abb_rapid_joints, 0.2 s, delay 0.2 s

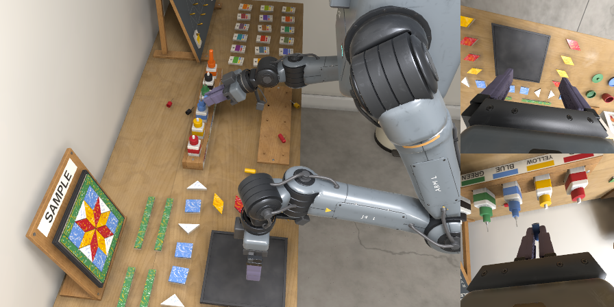R joints -33 -7 7 113 -7 -24 -5, 400 -252 165, 83 0 -56, 0 100 -1, 13. L joints -36 7 -1 136 28 -100 -23, 220 290 209, 0 0 -100, 0 100 0, 94. Torso joints 696. Base. Camera 218 822 1119, 7 -67 -74, -99 -11 0
T_ROB_R: MoveAbsJ [-33.1,-7.0,6.6,113.1,-6.9,-23.8,-4.6], vmax, fine, tool0;
T_ROB_R: g_MoveTo 12.8;
T_ROB_L: MoveAbsJ [-36.2,6.8,-1.1,135.7,28.1,-100.4,-22.8], vmax, fine, tool0;
T_ROB_L: g_MoveTo 94.0;
Set_torso [696.0];
Set_base [0.0,0.0,0.0];

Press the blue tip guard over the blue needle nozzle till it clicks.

T_ROB_R: MoveAbsJ [-29.4,-1.9,11.7,98.7,-11.7,7.7,-0.3], vmax, fine, tool0;
T_ROB_R: g_MoveTo 0.0;
